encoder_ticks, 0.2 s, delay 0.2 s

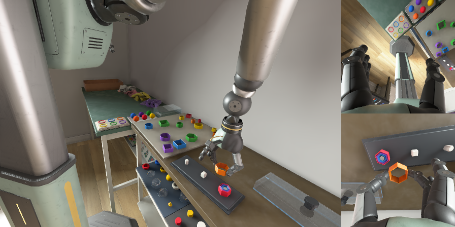R joints 75 125 -126 118 -42 -12 25, 91 -552 76, 1 1 -100, 65 76 2, 36, tips 0 -27 145, 23 78 145, 0 26 147, -23 78 145. L joints 140 31 -112 127 -69 37 -85, 394 115 442, 0 0 -100, 0 -100 0, 126, tips 0 76 145, 23 -74 147, 0 -74 147, -23 -74 147. Torso joints 853. Camera -372 -467 435, 91 21 -36, 24 -97 4
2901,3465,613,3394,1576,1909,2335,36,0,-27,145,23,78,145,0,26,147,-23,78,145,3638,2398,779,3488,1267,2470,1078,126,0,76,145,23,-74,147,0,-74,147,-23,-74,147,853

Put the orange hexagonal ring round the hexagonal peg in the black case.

2884,3507,572,3365,1630,1934,2227,21,0,-19,143,23,79,145,0,12,143,-23,78,145,3635,2397,777,3488,1268,2466,1079,126,0,76,145,23,-74,147,0,-74,147,-23,-74,147,854
